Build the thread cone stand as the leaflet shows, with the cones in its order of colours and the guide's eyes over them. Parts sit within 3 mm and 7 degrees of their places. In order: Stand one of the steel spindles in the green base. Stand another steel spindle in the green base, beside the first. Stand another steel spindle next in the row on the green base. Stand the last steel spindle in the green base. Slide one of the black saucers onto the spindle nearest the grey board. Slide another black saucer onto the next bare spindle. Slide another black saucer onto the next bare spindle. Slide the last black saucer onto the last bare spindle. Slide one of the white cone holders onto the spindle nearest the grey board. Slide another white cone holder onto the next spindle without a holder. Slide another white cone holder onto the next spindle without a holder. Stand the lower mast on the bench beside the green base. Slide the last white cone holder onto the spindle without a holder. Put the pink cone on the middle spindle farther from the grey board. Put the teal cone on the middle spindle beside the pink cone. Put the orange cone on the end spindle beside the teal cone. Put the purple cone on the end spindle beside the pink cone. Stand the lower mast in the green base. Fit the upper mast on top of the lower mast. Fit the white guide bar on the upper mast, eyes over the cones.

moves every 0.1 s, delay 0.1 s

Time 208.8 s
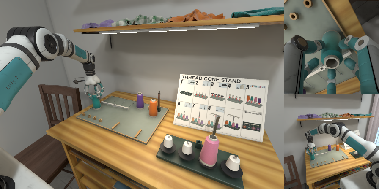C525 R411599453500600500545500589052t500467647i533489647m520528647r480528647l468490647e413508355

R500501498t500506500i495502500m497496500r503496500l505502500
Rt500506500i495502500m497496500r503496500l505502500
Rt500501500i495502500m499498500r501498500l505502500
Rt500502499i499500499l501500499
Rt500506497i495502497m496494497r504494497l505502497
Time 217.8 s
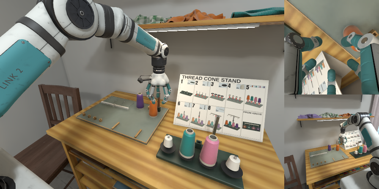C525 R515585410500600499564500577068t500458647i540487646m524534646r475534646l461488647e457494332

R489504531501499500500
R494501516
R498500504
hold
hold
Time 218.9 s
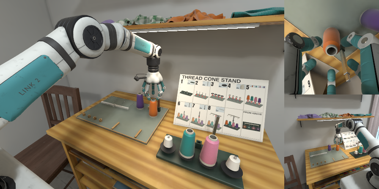C525 R511588424500600500563500578068t500458647i540487646m524534646r475534646l461488647e456504340

hold
R500508499t500505499i497501500m499498500r502498500l503501500
R500517499t500506499i496501500m498497500r503497500l505501500
R500524499t500506500i496501500m498497501
R499524499t500504500i496501500m498497500r502497500l505501500
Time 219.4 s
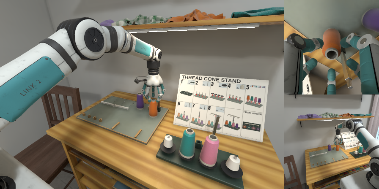C525 R511593424500600500563500578061t500463646i537488646m523532646r477532646l464488647e457505341

R499519499t500504500i496501500m498496500r502497500l505502500
R500512499t500505500i496501500m497496500r502497500l505502500
R500506498t500505500i496501500m497496500r502497500l505502500
R500502498t500505500i496502500m497496500r502497500l505501500
Rt500505500i496502500m497496500r502497500l505501500
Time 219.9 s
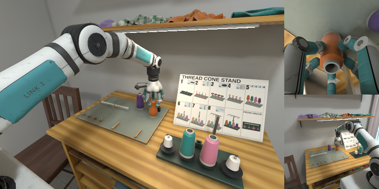C525 R511601424500600500563500578049t500470647i531490646m520527647r480528646l471491647e457508342

Rt500505500i496502500m497496500r502497500l505502500
Rt500502500i495501500m497496500r502497500l505502500
Rt500499500i495501500m500500499r502497501l501500500
Rt500502499i499500499m498498499r500499500l503501499
Rt500506498i495502498m496494497r503496498l507502497
R500498499t500510496i490503495m493490495r506492495l512504494
R500493499t500510496i488504495m492488495r507491495l514505494
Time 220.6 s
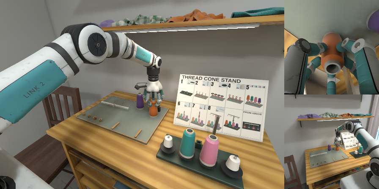C525 R511601424500600500563500578042t500474647i527491647m518524647r482524647l474492647e457508342

R500487498
R500480494
R501475487m491489494l512504494
R504474472
R506478458500501500500
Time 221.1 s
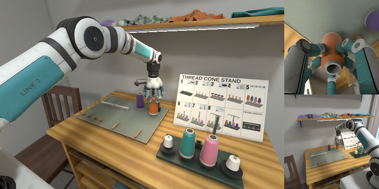C525 R511593422500600500563500578040t500475646i526492646m518524647r483524646l475492647e457503339

R507480451
R507482450500501500500
R507483450
R507484449499501500500
R507484449
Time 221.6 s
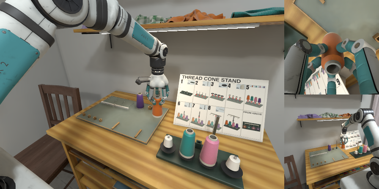C525 R515583398501600501564499577040t500475646i526492646m517524647r483524646l475492647e454484323

R507484449499502501500
R507484450
R507484450499501500500
R507486449
R507490450500501500500
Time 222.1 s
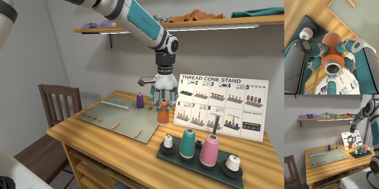C525 R519575371500600500566500575040t500475646i526492646m517524647r483524646l475492647e449473307

R506498458
R505503469500501500500
R503503484
hold
hold
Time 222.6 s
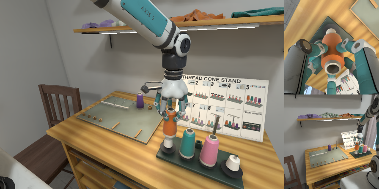C525 R522574352500600501567499574040t500475646i526492646m517524647r483524646l475492647e446469298

R499499499
R499500498
R499506498
R498514497500500501500
R498518497
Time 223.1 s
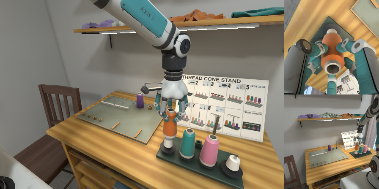C525 R522575351500600500567500574040t500475646i526492646m517524647r483524646l475492647e447469298

R499519498
R499518499
R499518500
R499518499
R500517499i488503495m492489495r507492496l512503495
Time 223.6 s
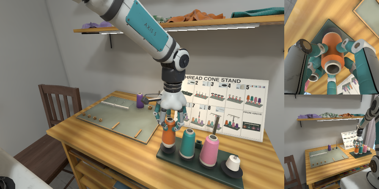C525 R521586351499600500567500574040t500475646i526492646m517524647r483524646l475492647e450471301

R500513499
R499508499
hold
hold
R500499499
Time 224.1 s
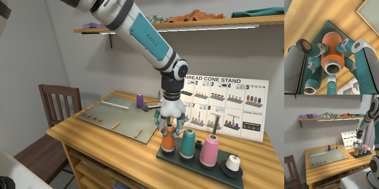C525 R521592351499600500567500574040t500475646i526492646m517524647r483524646l475492647e452473302

hold
hold
R500498500
hold
R500498500
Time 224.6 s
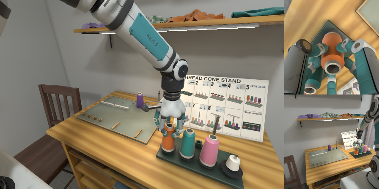C525 R521592351499600500567500574040t500475646i526492646m517524647r483524646l475492647e453473302

R501498500
R501499500
R500500499
R499500499
hold
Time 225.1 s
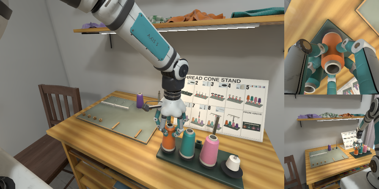C525 R522592351499600500567500574040t500475646i526492646m517524647r483524646l475492647e453473302

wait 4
R499499499
hold
hold
hold
R499500500t500506497i491502496m493492496r505493496l509503496
Rt500502499i497501499m498497499r502498499l503501499
Rt500499500i501500500m501500500r500501500l499500500
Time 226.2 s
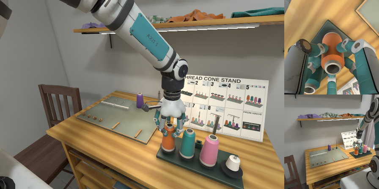C525 R521592351499600500567500574040t500475646i526492646m517524647r483524646l475492647e453473302

R500499499m500501500r500501500
R500498499t500499500i501500500m500501500r500501500
R500497499m500501500r499501500l499500500
R500491499t500497500i503499500m502502500r498502500l497499500
R500484499t500492500i506498500m504505500r496505500l493497500
R499475499t500489500i509497500m505507500r494508501l490497500
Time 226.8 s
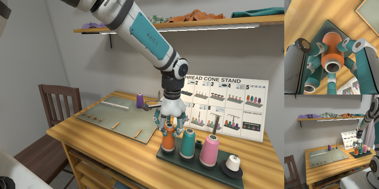C525 R521591351499600500567500574045t500472647i529491647m519526647r481526646l473491647e452472302

R498469501t500489500i510496500m506508500r493509501l489496500
R494471514500499500500i506497500m503505500r496506500
R490478528501498500500m501502500r498502500
R486490541501497499500
R485499546501496499500r501499500
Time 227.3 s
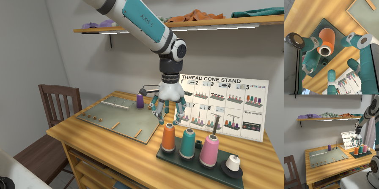C525 R519578358500600501566500575069t500459647i539487647m525534647r474535647l461487647e447470301

R484504548501496499500
R484505548501496500500r501499500
R483506548501496500500
R483507548501496499500
R484507547502496499500
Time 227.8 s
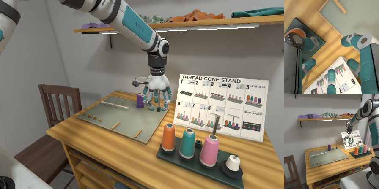C525 R511579384501600501560499580068t500459647i539487647m525534647r475534647l460487647e448475313

R484506547502496500500
R484506547502496500500
R484507548502497499500
R484507548502497499500
R484506548501496499500
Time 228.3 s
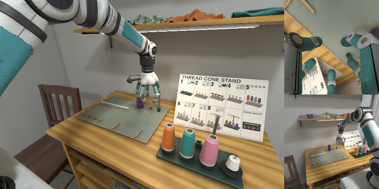C525 R502583410502600503554496584068t500459647i539487647m525534647r475534647l460487647e449485328

R484505547501496500500
R485505547502496500500
R485504547502496499500
R485503546502496499500
R487502539
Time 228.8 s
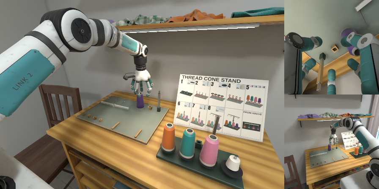C525 R493587436503600505548494587068t500459647i539487647m525534647r475534647l460487647e448502343

R491501529501498500500
R496500514
R499499503
hold
hold
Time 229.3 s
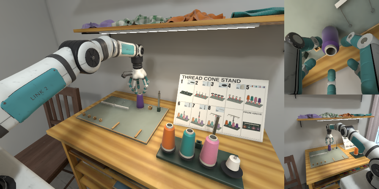C525 R489588450503600506545494589068t500459647i539487647m525534647r475534647l460487647e447518352

hold
hold
R501499498
hold
R501499498
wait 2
R500508498t500504500i496501500m497496500r502497500l504502500
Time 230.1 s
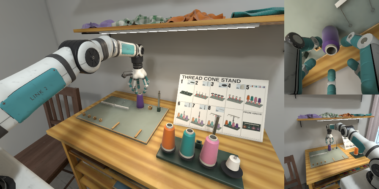C525 R489588450503600506545493589068t500459647i539487647m525534647r475534647l460487647e447518352

R500517498t500505500i495502500m496495500r503496500l506502500
R500523498t500505500i495502500m496495500r503496500
R500524498t500505500i495502500m496495500r503496500l506502500
R500519499t500505500i495502500m496495500r503496500l506502500
R500513499t500505500i495502500m496495500r503496500l506502500
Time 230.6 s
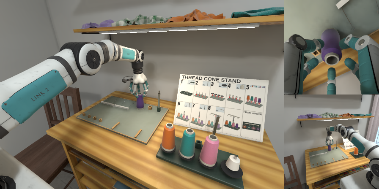C525 R489597449503600506545494589056t500465647i534489647m520529647r479530647l466489647e448520353

R500506498t500505500i495502500m496494500r503496500l506502500
Rt500505500i495502500m496494500r503496500l506502500
Rt500505500i495501500m496494500r503496500l506502500
Rt500501500i495501500m500499499r503496500l501500499
Rt500503499i497501499m497495498r501498499l504501498
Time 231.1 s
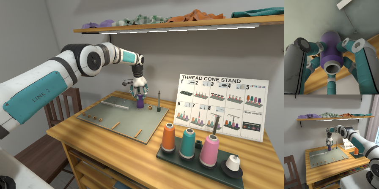C525 R489601449503600506545493589042t500471648i527491647m516523649r483524647l473491648e448521353

Rt500506497i493502497m494491495r504495497l509503496
Rt500510496i489504495m491488494r507491495l514505495
Rt500511495i487504493m490486492r508489494l515505493
R501497499t500510496i487504494m490486493
R501493499
R501487497
R504480491
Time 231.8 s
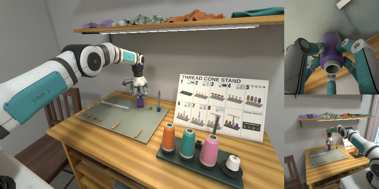C525 R490600450503600506545493589040t500472647i526492647m516522648r483523646l474491647e448521353

R510477483500499500500
R520478471500498500500
R527483460500498500500
R531486455500498500500
R532489455500497500500
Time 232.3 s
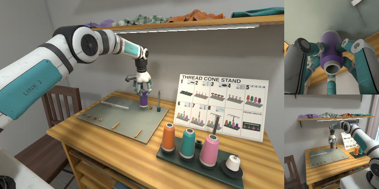C525 R497590438503600506543493590040t500472647i526492647m516522648r483523646l474491647e450506345

R533490455500497499500
R534490455500497499500
R534489456
R534490456499498500500
R534491456499497500500
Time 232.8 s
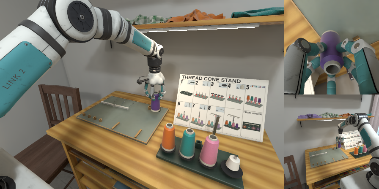C525 R515585415503600507539492592040t500472647i526492647m516522648r483523646l474491647e455493331

R534491457499497500500
R534491457500498499500
R534491457500497499500i487503494m490487493r508491495l514505494
R534491456
R534491456499498500500
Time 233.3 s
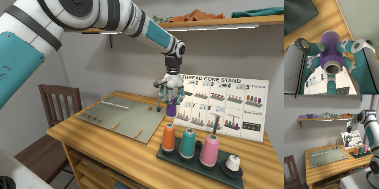C525 R534581392503600507534492594040t500472647i526492647m516522648r483523646l474491647e461488320

R534491457499497500500
R534491457500497500500
R533491457500498499500
R533491457500497499500
R533492456
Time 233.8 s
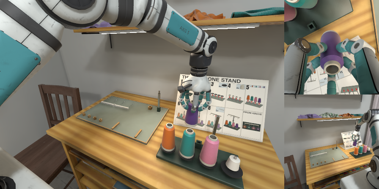C525 R552577369503600507529493595040t500472647i526492647m516522648r483523646l474492647e468487311

R533492455499498500500
R530492454499497500500
R525493452499497500500
R519496449500497500500
R514499449500497500500
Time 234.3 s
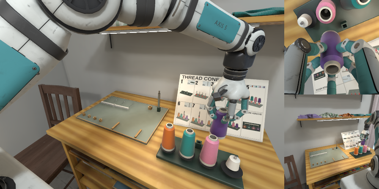C525 R569573345502600506524493597040t500472647i526492647m516522648r483523646l474492647e476490302

R508502456499498501500
R503505467499498501500
R500503482
hold
hold
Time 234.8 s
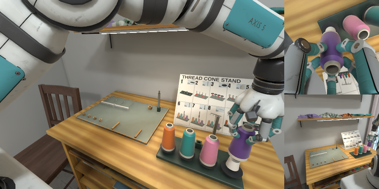C525 R574575325501600506520494598040t500472647i526492647m516522648r483523646l474492647e478489294

hold
hold
hold
R498499500
R497498501
hold
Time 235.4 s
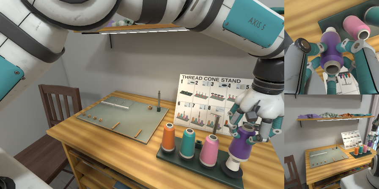C525 R574575325501600506520494598040t500472647i526492647m516522648r483523646l474492647e478489294

hold
hold
R498507499
R498515499501500500500
R498518499
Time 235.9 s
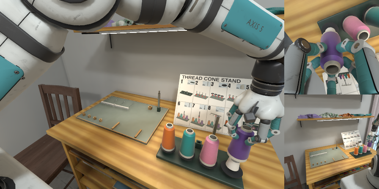C525 R573577325501600506520494598040t500472647i526492647m516522648r483523646l474492647e478489294

R499517499
R498518500
R498518500
R499517500
R499517499
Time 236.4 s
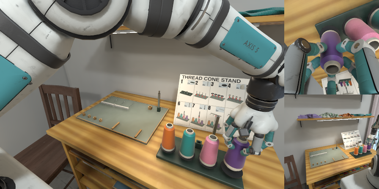C525 R573587325501600507520493598040t500472647i526492647m516522648r483523646l474492647e480491294

R499513499
R499507499
R498502500
hold
hold
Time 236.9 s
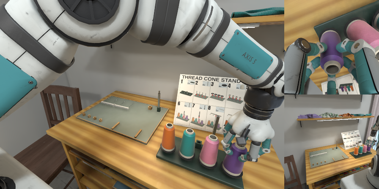C525 R573593325501600507520493598040t500472647i526492647m516522648r483523646l474492647e481493295

hold
R499500499t500505498i493501497m495494497r504495498l507502497
Rt500499500i499500500m500499500r500499500l501500500
Ri501500500m500501500r500501500l499500500
R499499500r500501500
R499498500t500499500i501500500m500501500r500501500l499500500
R499497500m501501500r499501500
R499491499t500495499i504498499m503504499r497504499l495498499
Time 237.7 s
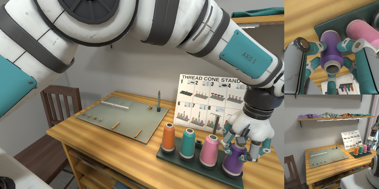C525 R573592325501600507520493598044t500470647i528492647m517524648r482525647l472491648e481493295

R499483499t500492500i507497500m505507499r495506500l492497500
R498474499i507497500l493498500
R498468502t500497500m503504499r498503500
R500470512500502500500
R502476525501505500500l499500499
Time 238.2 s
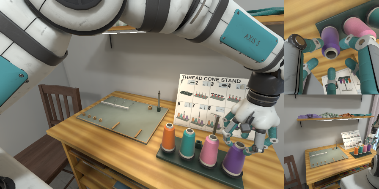C525 R573581326501600507521493598059t500463647i535489647m522531647r478530647l465489647e479490294

R503489537501507500500l500500499
R504499543501508500500m500499500
R504505546501508500500
R504506547502508499500
R504506546502508499500
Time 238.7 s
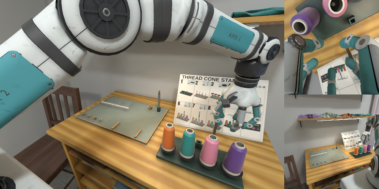C525 R576578347502600508534492594059t500463647i536488647m522530646r478530646l465489646e482497302

R504506544502508500500
R503505537502507500500
R502503527501505499500
R500501514
hold
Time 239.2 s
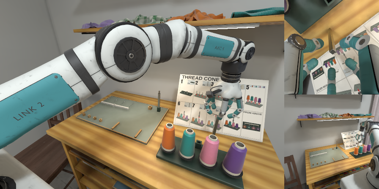C525 R578581367503600509545490589059t500463647i536488647m522530646r478530646l465489646e486511313

hold
hold
hold
R499501499t500502500i498501500m499499500r501499500l501500500
R499505499t500505500i495502500m497497500r503496500l504501500
R499508499i495502500m497497500
